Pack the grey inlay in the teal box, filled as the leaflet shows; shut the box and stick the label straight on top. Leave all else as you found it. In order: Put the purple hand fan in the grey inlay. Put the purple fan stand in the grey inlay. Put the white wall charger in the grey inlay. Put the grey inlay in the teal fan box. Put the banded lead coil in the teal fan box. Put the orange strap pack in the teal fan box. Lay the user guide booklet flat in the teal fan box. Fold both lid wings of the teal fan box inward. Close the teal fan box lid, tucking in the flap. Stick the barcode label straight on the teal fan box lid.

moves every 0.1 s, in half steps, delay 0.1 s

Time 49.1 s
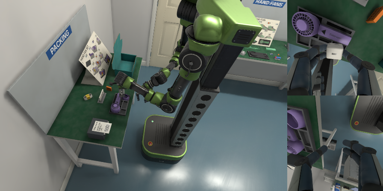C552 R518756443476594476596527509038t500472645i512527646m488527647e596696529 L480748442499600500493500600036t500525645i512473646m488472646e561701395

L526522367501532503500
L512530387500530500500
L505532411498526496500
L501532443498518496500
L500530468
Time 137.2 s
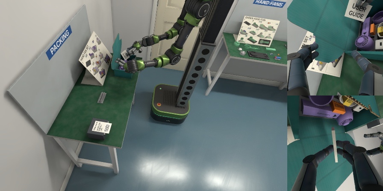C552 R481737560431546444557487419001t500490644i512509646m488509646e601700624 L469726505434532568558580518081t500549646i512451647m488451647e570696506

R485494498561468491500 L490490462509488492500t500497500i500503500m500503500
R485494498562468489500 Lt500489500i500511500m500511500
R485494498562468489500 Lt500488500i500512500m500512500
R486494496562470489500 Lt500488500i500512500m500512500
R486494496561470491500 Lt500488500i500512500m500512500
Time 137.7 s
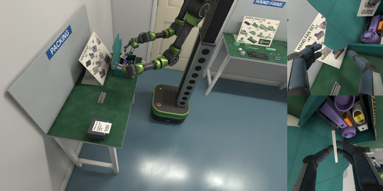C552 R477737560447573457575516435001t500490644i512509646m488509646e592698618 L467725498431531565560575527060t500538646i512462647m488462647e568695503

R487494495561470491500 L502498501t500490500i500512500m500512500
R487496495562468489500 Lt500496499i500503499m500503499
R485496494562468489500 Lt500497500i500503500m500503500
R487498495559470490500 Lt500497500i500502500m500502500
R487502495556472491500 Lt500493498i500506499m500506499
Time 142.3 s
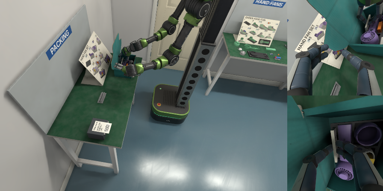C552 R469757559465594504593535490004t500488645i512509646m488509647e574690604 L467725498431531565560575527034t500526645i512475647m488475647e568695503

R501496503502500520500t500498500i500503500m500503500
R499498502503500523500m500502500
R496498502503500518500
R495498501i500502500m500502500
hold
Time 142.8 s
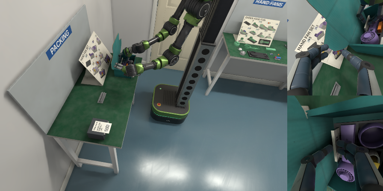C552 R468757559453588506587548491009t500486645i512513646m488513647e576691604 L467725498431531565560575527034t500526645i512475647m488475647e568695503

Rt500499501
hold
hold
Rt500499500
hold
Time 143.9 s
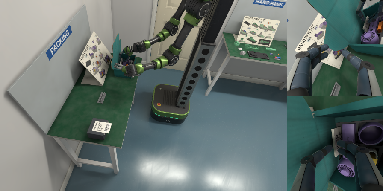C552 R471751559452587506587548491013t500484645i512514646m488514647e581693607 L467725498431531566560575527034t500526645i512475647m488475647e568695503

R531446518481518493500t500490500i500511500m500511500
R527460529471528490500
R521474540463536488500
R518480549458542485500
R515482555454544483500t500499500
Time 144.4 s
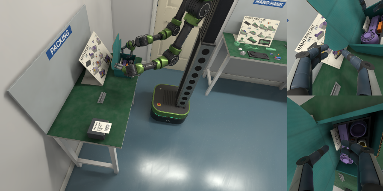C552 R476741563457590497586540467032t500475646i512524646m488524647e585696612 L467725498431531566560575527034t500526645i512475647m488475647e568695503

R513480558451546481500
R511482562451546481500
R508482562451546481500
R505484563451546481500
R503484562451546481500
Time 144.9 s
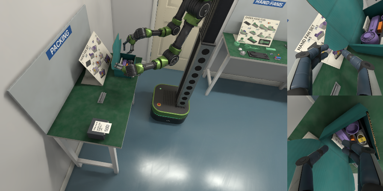C552 R478738575465591477572510431034t500474646i512525646m488525647e587697618 L467725498431531566560575527034t500526645i512475647m488475647e568695503

R501486563451546481500
R498488563452544479500
R496488567450544478500
R495490569450544478500
R492490569450544478500
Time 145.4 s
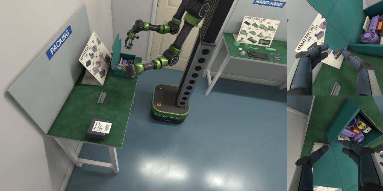C552 R478735588467583456543472414034t500474646i512525646m488525647e586697623 L467725498431531566560575527034t500526645i512475647m488475647e568695503

R492490569450544478500
R489490570450544478500
R489492570450544478500
R488492569450544478500
R488492569451544476500
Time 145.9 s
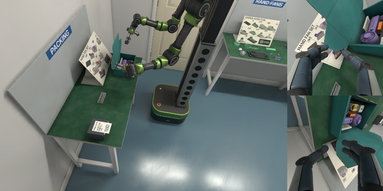C552 R475733602462569439508436423034t500474646i512525646m488525647e584697629 L467725498431531565560575527034t500526645i512475647m488475647e568695503

R488494569451544476500
R486492568451544476500
R486492568451544476500
R484490567451544476500
R487492566452544475500
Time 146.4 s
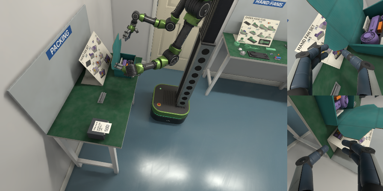C552 R472731617450552431474415454034t500474646i512525646m488525647e580696635 L467725498431531565560575527034t500526645i512475647m488475647e568695503

R485490565452544475500
R486488564452544475500
R487486562452544475500
R488484560454544476500
R488480560455544474500
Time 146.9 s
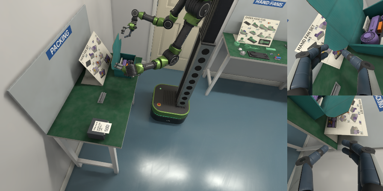C552 R468729630436538433450414498034t500474646i512525646m488525647e577694641 L467725499431531565560575527034t500526645i512475647m488475647e568695503

R490478557455542474500
R492476551458540473500
R494478543463536476500
R496478535470530480500
R498484524478522487500
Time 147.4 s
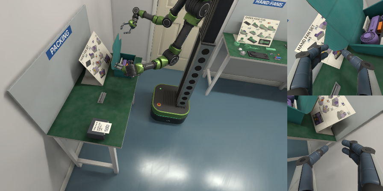C552 R465724642423533445440432542034t500474646i512525646m488525647e577693645 L467725499431532565560575527034t500526645i512475647m488475647e568695503

R500488516486514492500
R499494509493508496500
hold
R502498501
hold
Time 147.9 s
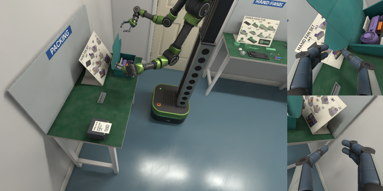C552 R465723644421532448441437551034t500474646i512525646m488525647e577693645 L467725499431532565560575527034t500526645i512475647m488475647e568695503

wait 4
R503498499
hold
hold
B499501500
B495507500
B488518500
B481530499
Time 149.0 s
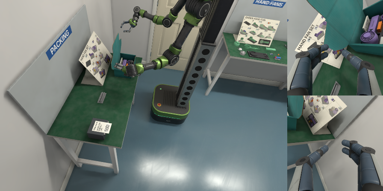C552 R466723642421532448441437551034t500474646i512525646m488525647e579693642 L468724496431532565560575526034t500526645i512475647m488475647e570695500

B474540499
B469548500
B467552500
B467552499
B469548499
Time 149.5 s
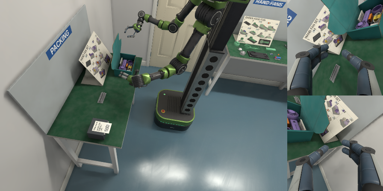C552 R480722613421532448441437550034t500474646i512525646m488525647e591694615 L481724468431531566560575527034t500526645i512475647m488475647e582695473

B473542499
B479533500
B486522500
B493509500
hold
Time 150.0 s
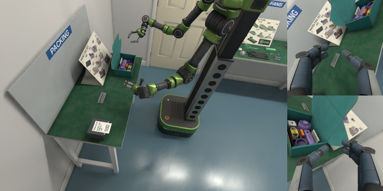C552 R487722597421532448441437550034t500474646i512525646m488525647e599693599 L489725452432531566560575527034t500526645i512475647m488475647e590695457

hold
hold
hold
hold
hold
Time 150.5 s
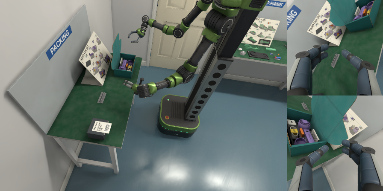C552 R487723599421532448441437551034t500474646i512525646m488525647e599693599 L488725453432532566560575526034t500526645i512475647m488475647e590695457

hold
hold
hold
R492498502500500496500 L496498511499500497500
R480496502499500490500 L488496521501500494500
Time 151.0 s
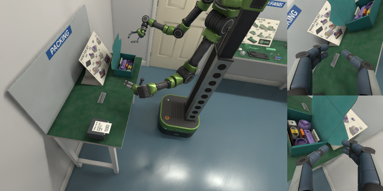C552 R487723599421533448441437551034t500474646i512525646m488525647e599693599 L488725453432532566560575526034t500526645i512475647m488475647e590695457

R455496502497500477500 L471494541502500489500
R434498506497500466500 L455494562503500483500
R417494507496500459500 L436494586502500476500
R414494508496500459500 L425492602504500470500
R431494507497500466500 L420490611505500468500
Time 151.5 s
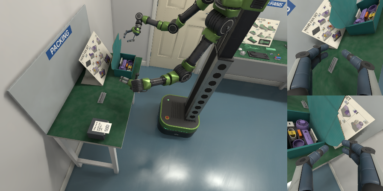C552 R473723600430548447428454552034t500474646i512525646m488525647e579681605 L478724467437540566570566528034t500526645i512475647m488475647e581692459

R456494504498500476500 L418490614505500468500
R480494502499500486500 L418490614505500468500
L420488613503500467500
L426488603504500470500
L437490588503500474500
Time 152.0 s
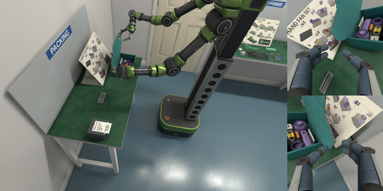C552 R467722600436556446423463553034t500474646i512525646m488525647e569672608 L460723491448552568584546529034t500526645i512475647m488475647e560681464

L454494563502500480500
L470494543501500487500
L485496521
hold
hold
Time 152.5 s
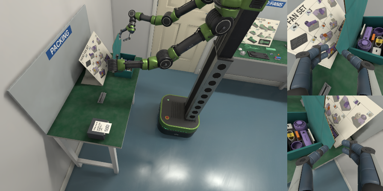C552 R467722600436556446423463553034t500474646i512525646m488525647e569672608 L453722500453556568588537530034t500526645i512475647m488475647e550672466

hold
hold
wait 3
R504496498 L505496499
L506498497
hold
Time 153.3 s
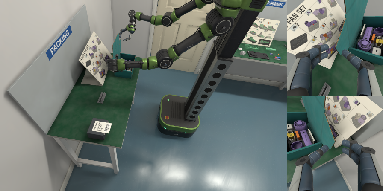C552 R467722600436556446423463553034t500474646i512525646m488525647e569672608 L453722500453556568588537530034t500526645i512475647m488475647e550673466

hold
hold
R501500498m500499500 L502498501t500499500i500501500m500501500
R500502496t500504499i500498500m500496499 L500500504t500496499i500504499m500504499
R496506491501498498500t500502500m500498500 L499502509501500498500t500499500i500501500m500501500
R494508487499498497500t500504499i500498500m500497499 L499506513i500501500m500501500
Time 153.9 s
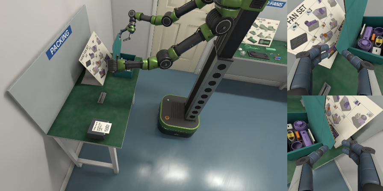C552 R467723600436556446423463552031t500476645i512524646m488523647e569672608 L453722500453556568588537530030t500524645i512477647m488477647e549672467

R491512483499498497500t500500501m500501500 L500510516500500496500
R493514480t500503500i500497500m500496500 L499512518t500497500i500504500m500504500
R496516479501500498500t500504500i500496500m500496500 L501514519t500495500i500505500m500505500
R498516480t500505500i500496500 L504516521i500505500m500505500
R500516479t500505500i500496500m500495500 L507516520t500496500i500505500m500505500
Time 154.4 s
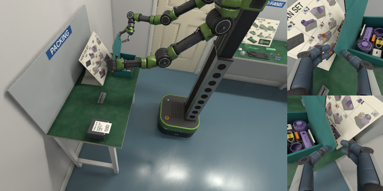C552 R464726596438557446422464552023t500480645i512521646m488520646e565669607 L452725504454557569589535530024t500521645i512480647m488480647e547670468

R502514480t500504500i500496500m500496500 L508514518t500495500i500505500m500505500
R505510484499500497500t500505500i500496500m500496500 L510512515499500497500i500505500m500505500
R507506488499502495500t500505500i500496500m500495500 L510506510501498494500t500495500i500505500m500505500
R508502491498504492500t500504500i500496500 L510502506501496491500t500495500i500505500m500505500
R510500494499504490500t500505500i500496500m500496500 L510498503499496490500t500495500i500505500m500506500
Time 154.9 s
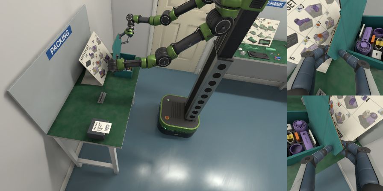C552 R464729593439558446422466552010t500487645i512515646m488514646e565669606 L453728507455557568589533530011t500515645i512487647m488487647e548670469

R512498495497506489500t500505500i500496500m500495500 L512498500499494490500t500495500i500506500m500506500
R514496496497508489500t500505500i500496500m500495500 L513496501499492490500t500495500i500506500m500506500
R517496494497518489500t500501500i500496500m500500499 L520498502500482488500t500499500i500501499m500502499
R521496491498526492500t500499500i500496500m500500499 L523496504501474491500t500493496i500506497m500507496
R526496487498532492500i500495500 L528498507501466491500t500485492i500511494m500513493
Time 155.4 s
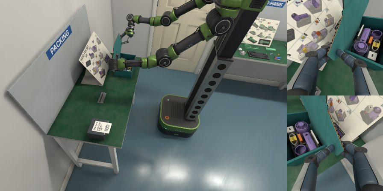C552 R466729592440562450424473559003t500491646i512510646m488512647e569674604 L456728508455562564589527537002t500510646i512492647m488490648e552675470

R528496484497536494500i500495500 L532496509502460492500t500481489i500515493m500518491
R527496481497540494500t500505498i500498499m500496499 L532494512502458492500
R525498480497542494500t500513494i500492496m500490496 L531496514502456492500t500483491i500513494m500519491
R524498479496544495500t500519490i500487493m500483493 L528496516503456495500
R520498477497544498500t500518490i500485492m500481491 L524496519502456497500
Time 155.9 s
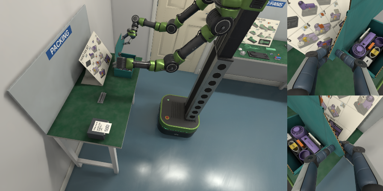C552 R471729589431565467442478578000t500494644i512507646m488513647e584687597 L461728509442565549576521562000t500507644i512494645m488491647e569688473

R520498474497544498500i500484492 L523496520501456498500
R520496474497544498500t500515492m500482492 L523496520501456498500
R518496473496542500500 L525496521505456499500
R518496473493540500500m500484493 L523498520508458498500
R516498472490538501500 L522498522510462499500
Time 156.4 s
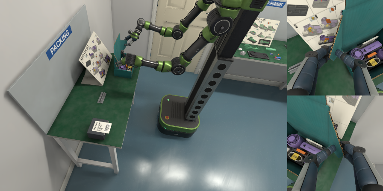C552 R475729585426566489469481593000t500495643i512508646m488511646e597694590 L466728512431566529553518583000t500508644i512494646m488492646e583695476

R514500471488536500500 L521500524511464497500
R513500470487536502500 L520502525513466498500
R513502470485534505500i500483491m500486494 L519502527516466500500
R514504469483534509500 L519504527518466506500m500515493
R514506469483532513500 L520506525520468509500
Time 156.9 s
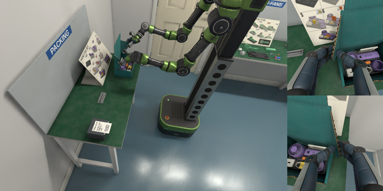C552 R477729580424565503496491599000t500494644i512508646m488509645e606697586 L469728517426565516529509595000t500508644i512494646m488493646e592698478

R514508469483530518500 L522508526521468512500
R515512470483526522500 L521510524522472517500
R520518474487520530500i500482491m500488496 L524518519518480524500
R524526482493512535500 L526526511516488532500
R529532489499504541500 L530532504511496541500
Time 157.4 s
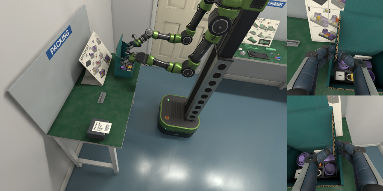C552 R480731574417554511516504599000t500494644i512508646m488508645e617700584 L474731522417555509509496600000t500508644i512494646m488494645e604700477

R530538492503500546500 L531536499509500544500
R531542495505498547500 L530538496505502547500
R527544497508498546500 L526542494505502547500
R526546499509498544500 L524542495503502546500
R522544501507498543500 L519540495502502545500
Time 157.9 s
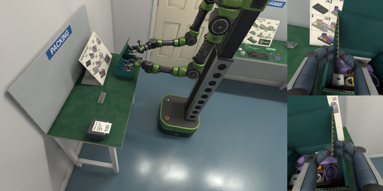C552 R485738572404525512514507599000t500493644i512508646m488508645e624701583 L479738522404525512511493599000t500508644i512494646m488494645e611701476

R518536501507498536500 L515532495501500538500
R515526502505500528500 L510522494502500529500i500514493m500512494
R511516502504500516500 L506510497502500517500
hold
hold
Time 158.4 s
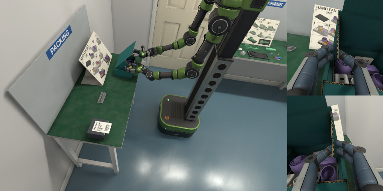C552 R487743573401504512512506599000t500493644i512508646m488508645e621700583 L481744521401504512512493599000t500508644i512494645m488494645e608700477

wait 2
Rt500517491m500490496 Lt500491495i500507497m500506497
Lt500501500i500501500m500501500
Lt500502500i500499500m500499500
Lt500502500i500497500m500497500
Lt500503500i500496500m500496500
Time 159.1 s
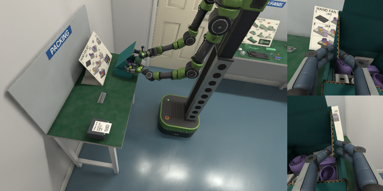C552 R488744573401503512512506599000t500493644i512508646m488508645e620700583 L481743521401503513512494599001t500511645i512492646m488493645e608700477

hold
Li500498500m500498500
hold
L505500499i500499499m500499499
L510500499m500500499
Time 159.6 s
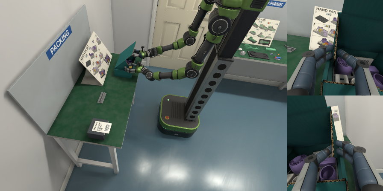C552 R488744573401503512512506599000t500493644i512508646m488508645e621700583 L481743521401503513512494599009t500514645i512488646m488488646e608700477

L522498499
L536498498m500502499
L549494499499500497500i500501500
L557488501500502493500m500503499
Ri500482490 L558476504499504486500i500502500
